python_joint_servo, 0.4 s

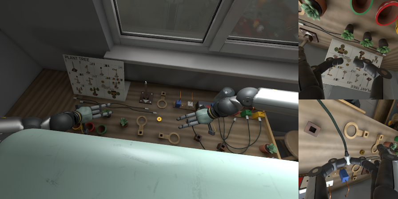R joints 87 63 -125 121 -41 0 34, 352 -204 900, -8 42 -90, -24 87 43, 5, tips 0 -13 128, 23 78 145, 0 10 131, -23 77 145. L joints 25 97 -87 141 11 -43 7, 346 354 940, 58 -2 -81, -19 97 -16, 22, tips 0 21 129, 23 -103 129, 0 -19 131, -23 -103 129. Torso joints 847. Base. Camera 119 9 1555, 48 6 -88, 12 -99 0
right.servo_j([1.518, 1.107, -2.178, 2.114, -0.713, 0.001, 0.601])
right.gripper.move(0.005)
right.move_thumb(0.000, -0.013, 0.128)
right.move_index(0.023, 0.078, 0.145)
right.move_middle(0.000, 0.010, 0.131)
right.move_ring(-0.023, 0.077, 0.145)
left.servo_j([0.434, 1.687, -1.521, 2.457, 0.187, -0.745, 0.129])
left.gripper.move(0.022)
left.move_thumb(0.000, 0.021, 0.129)
left.move_index(0.023, -0.103, 0.129)
left.move_middle(0.000, -0.019, 0.131)
left.move_ring(-0.023, -0.103, 0.129)
torso.move(0.847)
base.move(0.000, 0.000, 0.000)

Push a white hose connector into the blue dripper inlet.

right.servo_j([1.357, 0.847, -2.163, 1.962, -0.580, -0.322, 0.648])
right.gripper.move(0.000)
right.move_thumb(0.000, 0.005, 0.115)
right.move_index(0.023, 0.077, 0.145)
right.move_middle(0.000, -0.019, 0.108)
left.servo_j([0.433, 1.687, -1.521, 2.457, 0.189, -0.744, 0.128])
left.gripper.move(0.021)
left.move_index(0.023, -0.102, 0.129)
